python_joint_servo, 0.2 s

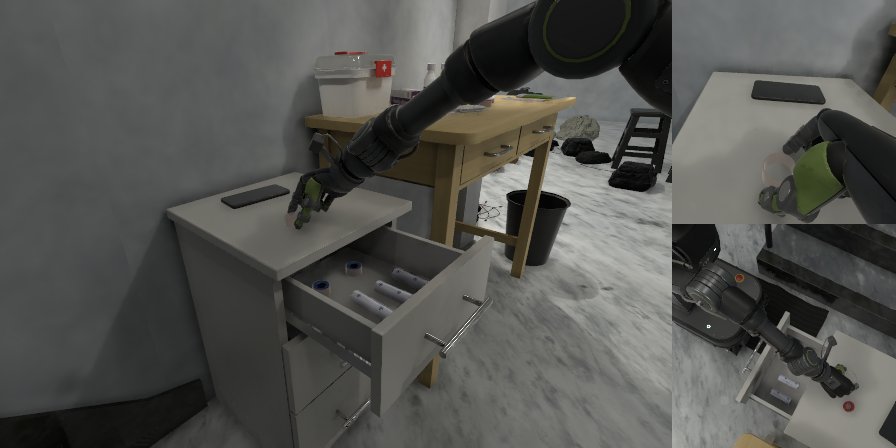R joints 124 0 -6 68 61 -14 -16, 708 -134 619, 27 50 -83, 88 -47 0, 31, tips 16 19 113, 17 81 113, 7 50 70, -12 46 64, -26 44 58. Torso joints 422. Camera 217 262 876, 64 -66 -41, -73 -69 -3
arm.servo_j([2.166, -0.002, -0.103, 1.194, 1.067, -0.246, -0.283])
arm.gripper.move(0.031)
arm.move_thumb(0.016, 0.019, 0.113)
arm.move_index(0.017, 0.081, 0.113)
arm.move_middle(0.007, 0.050, 0.070)
arm.move_ring(-0.012, 0.046, 0.064)
arm.move_little(-0.026, 0.044, 0.058)
torso.move(0.422)

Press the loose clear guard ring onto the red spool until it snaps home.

arm.servo_j([2.167, -0.002, -0.102, 1.195, 1.067, -0.245, -0.284])
arm.gripper.move(0.026)
arm.move_thumb(0.016, 0.024, 0.113)
arm.move_index(0.017, 0.077, 0.113)
arm.move_middle(0.007, 0.050, 0.071)
arm.move_little(-0.026, 0.043, 0.058)
